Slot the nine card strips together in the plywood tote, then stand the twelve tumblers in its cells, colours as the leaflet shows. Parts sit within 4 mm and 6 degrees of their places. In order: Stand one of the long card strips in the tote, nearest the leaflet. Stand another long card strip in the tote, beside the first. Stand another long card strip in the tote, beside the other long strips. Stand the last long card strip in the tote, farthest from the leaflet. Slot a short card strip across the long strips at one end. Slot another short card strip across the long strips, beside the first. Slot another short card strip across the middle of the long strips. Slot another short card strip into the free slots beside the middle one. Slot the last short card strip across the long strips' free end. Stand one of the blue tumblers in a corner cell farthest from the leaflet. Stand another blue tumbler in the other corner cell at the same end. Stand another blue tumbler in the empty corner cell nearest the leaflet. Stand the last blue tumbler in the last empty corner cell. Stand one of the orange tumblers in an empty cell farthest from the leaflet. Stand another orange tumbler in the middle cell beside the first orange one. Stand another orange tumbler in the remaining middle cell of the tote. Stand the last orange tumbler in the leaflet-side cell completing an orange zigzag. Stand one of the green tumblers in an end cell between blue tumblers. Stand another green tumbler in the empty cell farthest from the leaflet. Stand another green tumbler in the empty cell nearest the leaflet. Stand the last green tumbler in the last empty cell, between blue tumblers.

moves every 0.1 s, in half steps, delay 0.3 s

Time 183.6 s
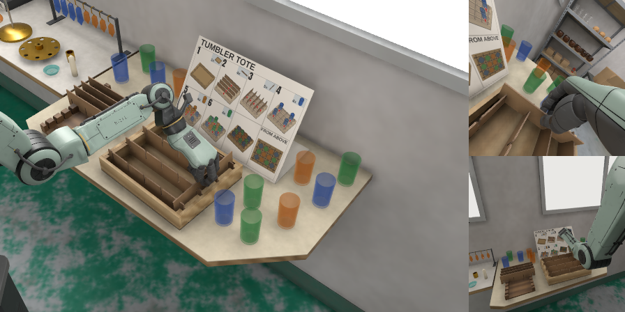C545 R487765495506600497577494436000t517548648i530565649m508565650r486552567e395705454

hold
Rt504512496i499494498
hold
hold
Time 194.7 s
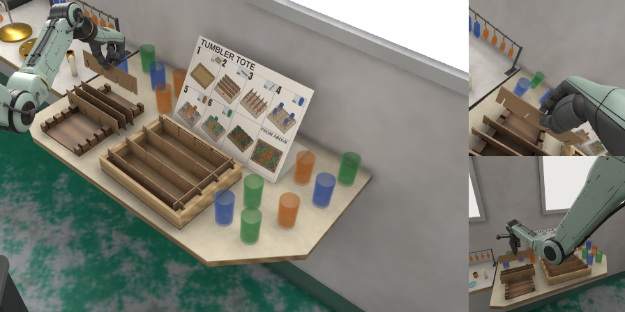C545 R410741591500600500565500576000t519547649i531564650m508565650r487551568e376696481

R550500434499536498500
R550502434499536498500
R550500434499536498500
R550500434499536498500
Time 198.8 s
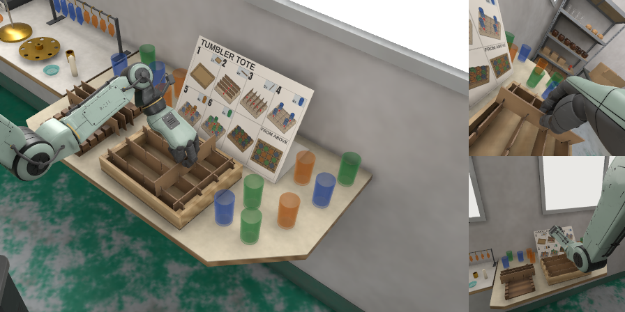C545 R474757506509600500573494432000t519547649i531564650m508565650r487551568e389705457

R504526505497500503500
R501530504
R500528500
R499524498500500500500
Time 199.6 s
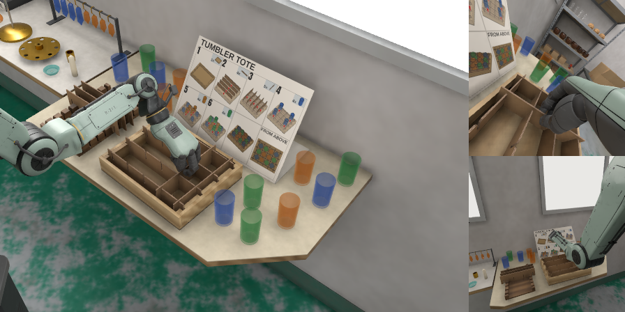C545 R474768507506600496573493432000t519547649i531564650m508565649r487551568e392704460

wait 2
Rt501506498i499496499m500497499
Rt501500500i500499500m500499500
Rt500499500i500501500m500501500
hold
Rt500499500i500501500m500501500
Ri500502500m500502500
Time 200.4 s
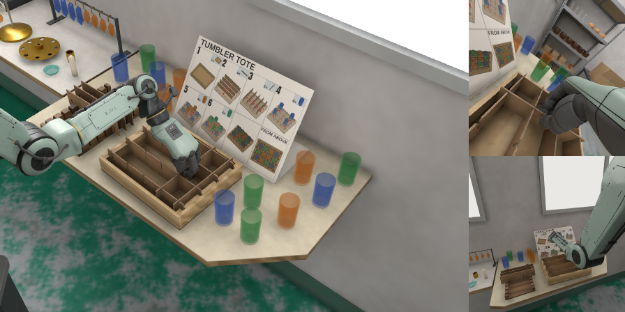C545 R474768507506600497573493432000t519546649i531565650m508565650r487551568e392704460

Rt500495500i500505500m500505500r500500501
Ri500506500m500505500r500498506
Rr500499506
Rr500499507
R499482502r500499506
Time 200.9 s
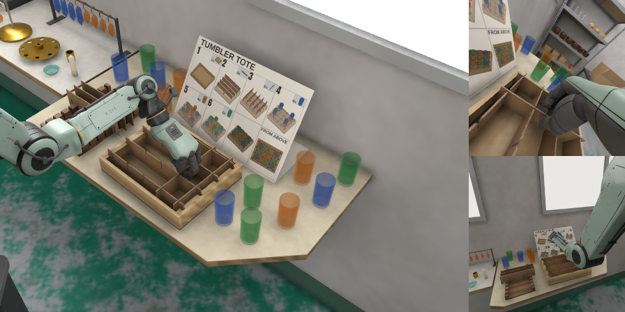C545 R474768507506600497573493432008t519542649i531569650m508570650r487551569e392704460

R495452505500498500500r500499505
R482438518500488500500
R465444537499476502500
R451460553499468502500
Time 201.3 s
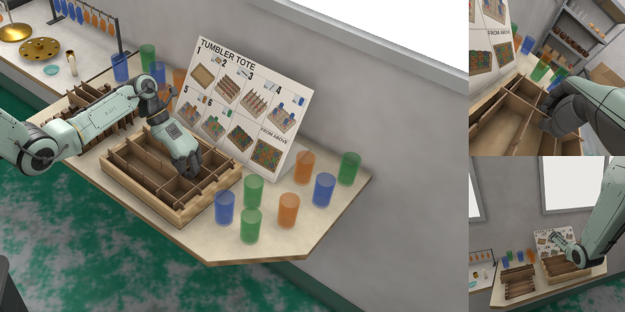C545 R474766507506600497573493432012t519540649i531572650m508572650r487549577e392704460

R446478559499466502500
R446490559499466502500
R448496558501466502500
R448500558501464502500
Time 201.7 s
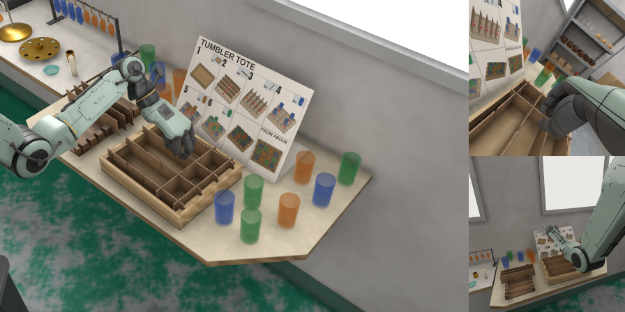C545 R467754514506600497583494445013t519540649i531572650m508572650r487548579e387705459

R448500558501464502500
R446500559501466502500
R446500559501466502500
R448500558501464502500
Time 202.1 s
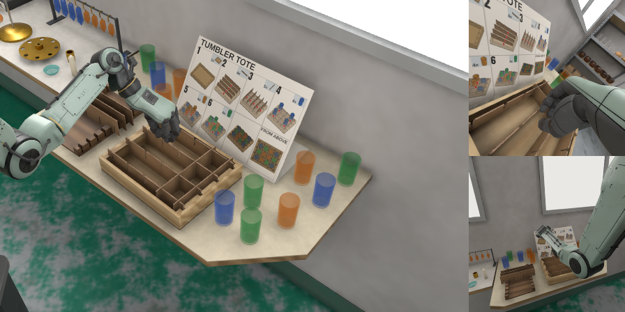C545 R456753528505600498595494469013t519540649i531572650m508572650r487548579e382706459

R448500558501464504500
R448500558501466504500
R448500558501466502500
R448500558501464502500
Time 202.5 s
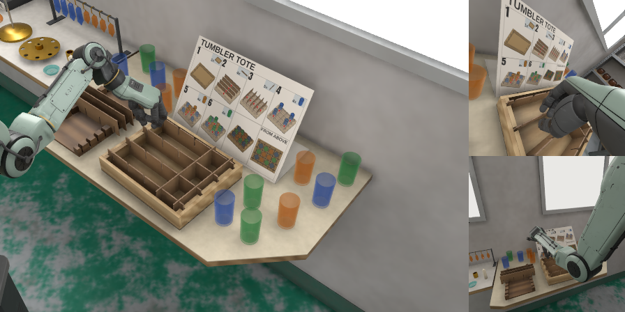C545 R442753543504600499600496500013t519540649i531572650m508572650r487548579e377707460

R448500558501464502500
R448498558502466501500
R448498558503466503500
R448500558501466504500
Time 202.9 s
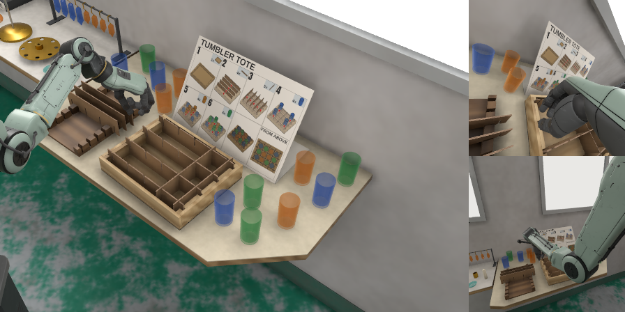C545 R432753554503600499597497524013t519540649i531572650m508572650r487548579e375706462

R448502560501466502500
R448504560501464502500
R448508558501464502500
R451514555501468504500
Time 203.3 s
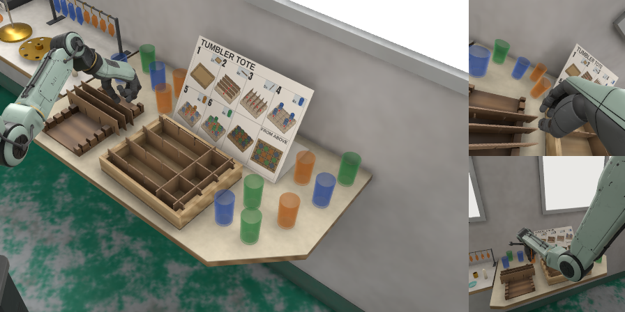C545 R418753569502600500586499551013t519540649i531572650m508572650r487548579e374704468

R456526550501470504500
R467534538502478501500
R483536519502488501500
R495526505
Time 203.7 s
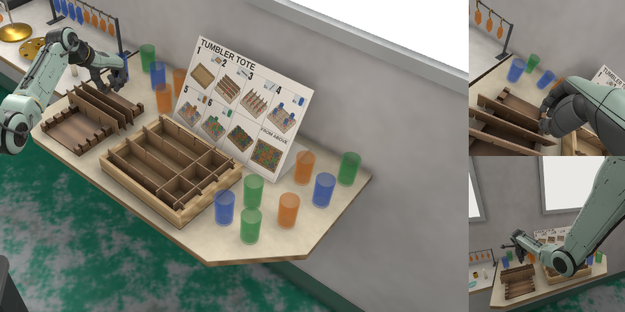C545 R407756582501600499569500572013t519540649i531572650m508572650r487548579e373701474

R500512500
hold
R502500499500500500500
hold
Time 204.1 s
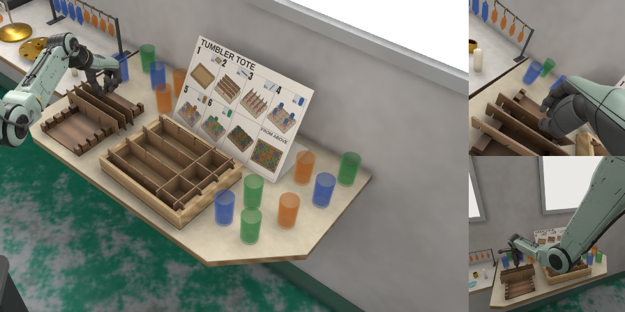C545 R403762586500600500563500578013t519540649i531572650m508572650r487548579e373700476

hold
hold
R500514500
R500526500500498500500
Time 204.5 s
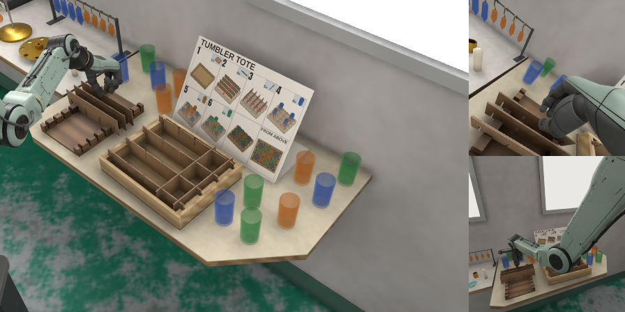C545 R404762586500600500563500578013t519540649i531572650m508572650r487548579e373700476

R500528500
R500524500
R499514498
hold
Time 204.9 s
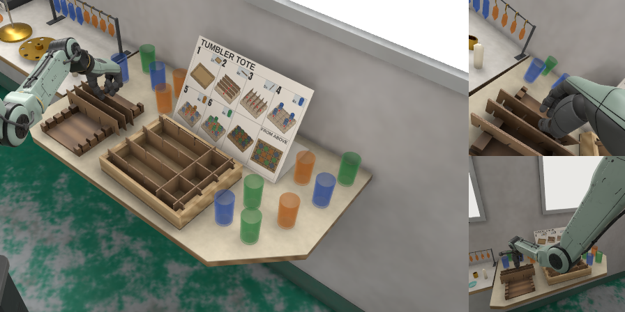C545 R404767587500600500562500578013t519540649i531572650m508572650r487548579e373700476

hold
hold
Rt500502500i500497500m500498500
Rt500505500i499494500m500495500
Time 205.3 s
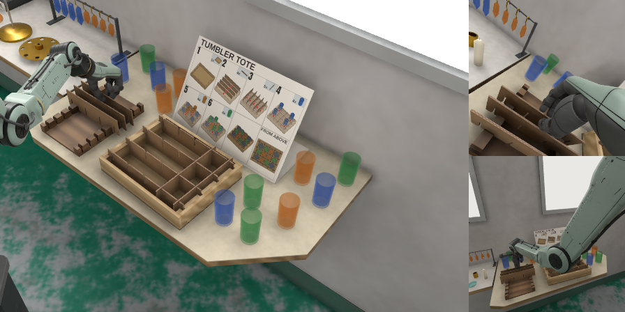C545 R404769586500600500562500578013t519540649i531572650m508572650r487548579e373700476

Rt500505500i499494500
Rt500505500i500493500m500495500
Rt500505500m500495500
Rt500500499i500498499m500495500
Rt500505498i499496498m500499499
